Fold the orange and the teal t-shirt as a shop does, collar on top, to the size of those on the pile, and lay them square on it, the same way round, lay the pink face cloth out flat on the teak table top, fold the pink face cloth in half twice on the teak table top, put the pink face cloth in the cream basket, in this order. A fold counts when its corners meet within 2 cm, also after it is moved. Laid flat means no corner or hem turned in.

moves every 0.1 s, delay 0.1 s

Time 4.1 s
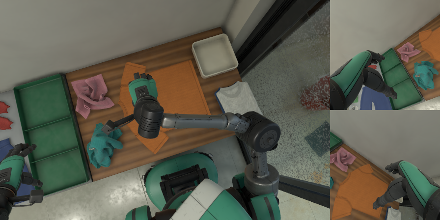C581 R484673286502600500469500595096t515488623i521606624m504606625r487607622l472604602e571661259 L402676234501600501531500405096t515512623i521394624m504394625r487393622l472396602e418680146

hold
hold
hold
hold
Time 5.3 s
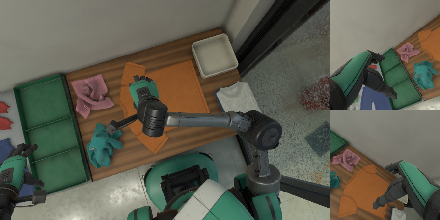C581 R483675283496600494466504594096t515488623i521606624m504606625r487607622l472604602e571662260 L404675234500600501531501405096t515512623i521394624m504394625r487393622l472396602e418680146

R481513477482492514500e507511510
R479511471477492517500e508516513
R479507466473492520500e510519515
R480500462468493522500e512523516
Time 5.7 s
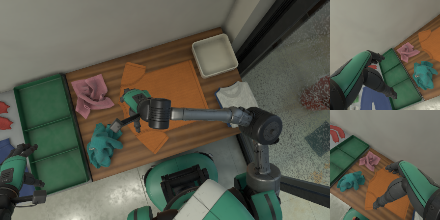C581 R474680272478592466454521586096t515488623i521606624m504606625r487607622l472604602e574667264 L404675234500600501531501405096t515512623i521394624m504394625r487393622l472396602e418680146

R482492460463494524500e514525516
R487481460458495524500e514528516
R493470464453497524500e516533516
R499460472448500524500e517534515 L500500500
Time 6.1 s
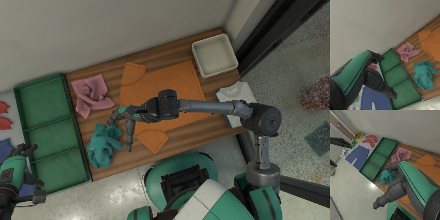C581 R467674255459552425437542565096t515488623i521606624m504606625r487607622l472604602e579676270 L404675234500600501531501405096t515512623i521394624m504394625r487393622l472396602e418680146

R506452485443502523500e520535513
R514447501439503521500e522538511
R521446520436504518500e522541509
R526452539432506515500e524542506
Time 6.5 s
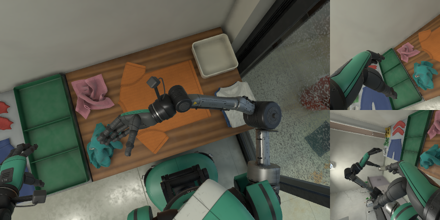C581 R469652250452472417422557526096t515488623i521606624m504606625r487607622l472604602e587690275 L404675234500600501531501405096t515512623i521394624m504394625r487393622l472396602e418680146

R530465557429506512500e526542503
R532482572427506508500e527541499
R532506581426506504500e527542496
R531529582426506501500e528540493
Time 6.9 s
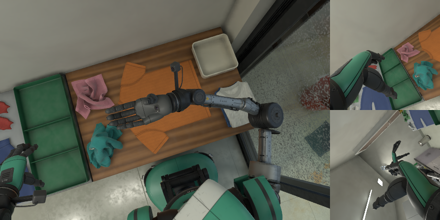C581 R481637276455412483415548479096t515488623i521606624m504606625r487607622l472604602e597705277 L404675234500600501531501405096t515512623i521394624m504394625r487393622l472396602e418680146

R529555577426505498500e528539490
R527575566427505495500
R525593548429504491500e528532484
R526604528432504489500e528529483
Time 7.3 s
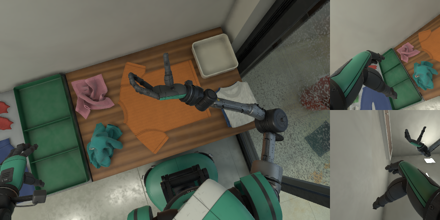C581 R492661308454443568413514452096t515488623i521606624m504606625r487607622l472604602e608720273 L404675234500600501531501405096t515512623i521394624m504394625r487393622l472396602e418680146

R528610511436504486500e528523481
R533608499441505482500e529515482
R539599492447506480500e529506482
R546590489453506479500e529499483
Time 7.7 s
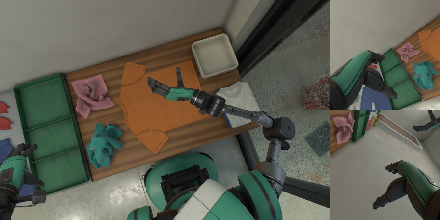C581 R504707313456524586410491456096t515488623i521606624m504606625r487607622l472604602e620729265 L404675234500600501531501405096t515512623i521394624m504394625r487393622l472396602e418680146

R550576488458506480500
R554564487462506481500
R554552485466506483500
R551541483469505485500e523486486
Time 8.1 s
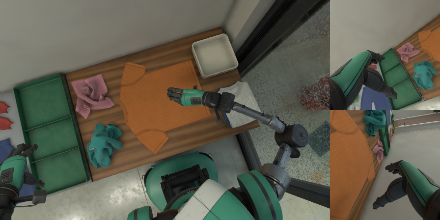C581 R525740307476576560405494469096t515488623i521606624m504606625r487607622l472604602e632728258 L404675234500600501531501405096t515512623i521394624m504394625r487393622l472396602e418680146

R547531480471504488500e520486487
R542522480474504490500e517487488
R537516480477503492500e514489488
R532510482480502493500
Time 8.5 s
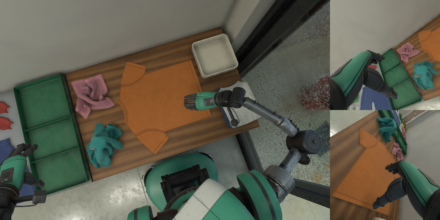C581 R544753298492596527403499475096t515488623i521606624m504606625r487607622l472604602e640723252 L404675234500600501531501405096t515512623i521394624m504394625r487393622l472396602e418680146

R527506484483502494500
R521504486487502496500
R515502489490501497500
R511501493493501498500
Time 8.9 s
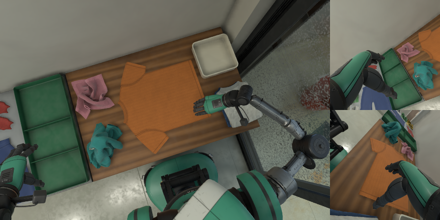C581 R554756290499600505402500478096t515488623i521606624m504606625r487607622l472604602e644720248 L404675234500600501531501405096t515512623i521394624m504394625r487393622l472396602e418680146

R506499497496500499500
hold
hold
R500500500
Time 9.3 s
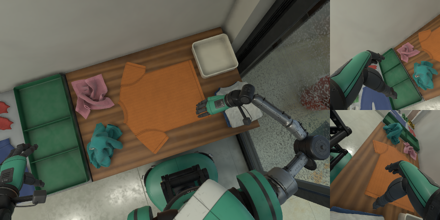C581 R557756288500600500402500478096t515488623i521606624m504606625r487607622l472604602e645719247 L404675234500600501531501405096t515512623i521394624m504394625r487393622l472396602e418680146

hold
Rt500501500i500499500m500499500r500499500l500499500 Lt500499500i500501500m500501500r500501500l500501500
R500501500t500506501i500494501m500493500r500493500l500495503 L506505501500502500500t500494501i500506501m500507500r500507500l500505503
R500502500t500511501i500489501m500488500r500488500l500492504 L514511502500505500500t500489501i500511501m500512500r500512500l500508504
R500504500t500515501i500486501m500488500r500488500 L522518503500508500500t500485501i500514501m500512500r500512500
R500505500t500513500i500488500m500488500r500488500l501493503 L526521503500510500500t500487500i500512500m500512500r500512500l501507503
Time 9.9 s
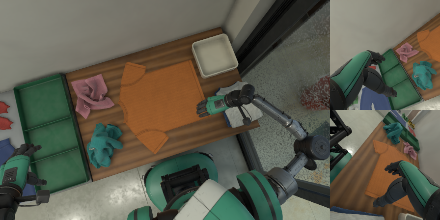C581 R557756288500600500402500478090t515494624i521599625m504600625r488600622l472600605e645719247 L407677234500600501528501404090t515506624i521401625m504401625r488400622l472400605e417682146

R500505500t500512500i500489500m500488500r500488500l501493503 L528524503500511500500t500488500i500511500m500512500r500512500l501507503
R500506500t500513500i500489500m500488500r500488500l500489503 L530526504500512500500t500487500i500511500m500512500r500512500l500511503
R500506500500499500500t500506500i500490500m500488500r500489500l500489502 L533529505500513500500t500494500i500510500m500511500r500511500l500511502
R500507500t500504500i500495500m500495500r500495500l500489500 L535531505499514499500t500496500i500505500m500505500r500505500l500511500
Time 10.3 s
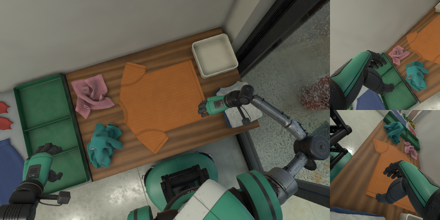C581 R557758288500600500402500478058t515511624i521583626m504584625r488584622l473590609e645720247 L417686236499600501513501401058t515489624i521417626m504416625r488416622l473410609e413695150

R500507500t500503500i500497500m500496500r500496500l500497499 L537533505499515499500t500497500i500503500m500504500r500504500l500503499
R500508500i500498500l500497500 L537535504499516500500i500502500l500503500e499542522
R500508499500499500500t500501500m500499500l500499500 L538537504500517500500t500499500m500501500l500501500e503532511
R500509499t500510499i500494499m500496499 L539538504500517500500t500490499i500507499m500504499e504529505
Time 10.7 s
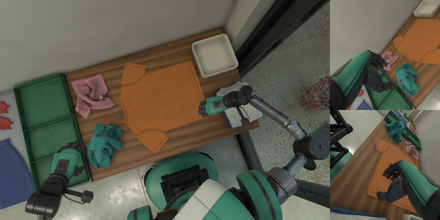C581 R557761289500600500403500477046t515516624i521577626m504577625r488577622l473580609e645720247 L432700238500600501493501400046t515484624i521423626m504423625r488423622l472420609e410715162

R500509499t500501500i500500499m499500500 L540539504500518499500t500499500i500500499m500501500
R500509500i500501500m500501500 L539540505500518499500i500499500
R500508500500499500500m500502500 L538541505500519499500
R500509500 L538542505500519500500m500499500
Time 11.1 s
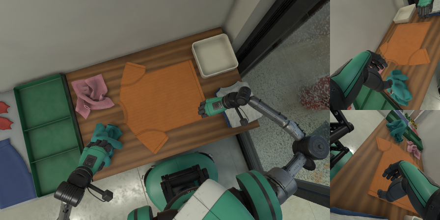C581 R557765288500600500403500476042t515519624i521575625m504576625r488577622l473579609e645722247 L448716240500600501469500405041t515481624i521425625m504425625r488423622l473421609e412727165

R500509500 L537542504500519500500
R500509500 L536541504500519500500
R500510499500499500500 L534541503500519499500
R500510499 L532540503500519499500
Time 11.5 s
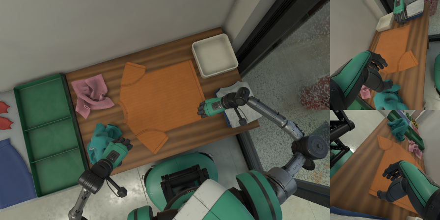C581 R557769289500600500403500475044t515517624i521576625m504577625r488577622l473579609e645723247 L463733242499600500445500417044t515483624i521424625m504424625r488423622l473421609e415737166

R500509500 L530539503500518499500
R500508500 L528538503500516500500
R500508500e500499500 L526537503501515500500
R500508500e500499500 L525535503501514499500
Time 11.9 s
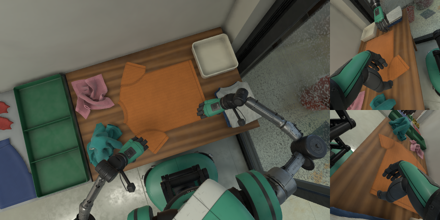C581 R556773288500600500403500474044t515517624i521576625m504577625r488577622l473579609e645724247 L475749244500600500426499433044t515483624i521424625m504424625r488423622l473421609e419743168

R500507500e500499500 L522534502500513499500
R500507500500499500500 L520532502500512500500
R500507500 L518530502501511500500
R500507500 L516527502501510500500
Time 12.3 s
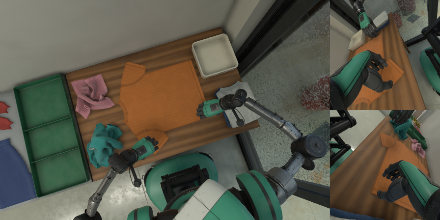C581 R556776289500600500403500474044t515517624i521576625m504577625r488577622l473579609e645724247 L484763245500600500414500448044t515483624i521424625m504424625r488423622l473421609e423749169

R500506499 L514525501500509499500
R500504499 L512523501500508499500
R500504500 L511520500500507500500
R500504500 L509518500500507500500
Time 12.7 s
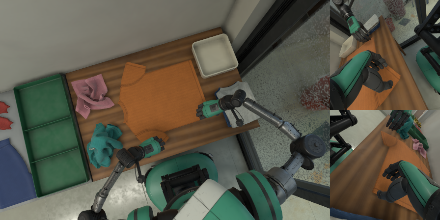C581 R556778288500600500404500474044t515517624i521576625m504577625r488577622l473579609e644724247 L490774245500600500408500460044t515483624i521424625m504424625r488423622l473421609e426753171

L506512500
L502505500500502500500
hold
L500499500
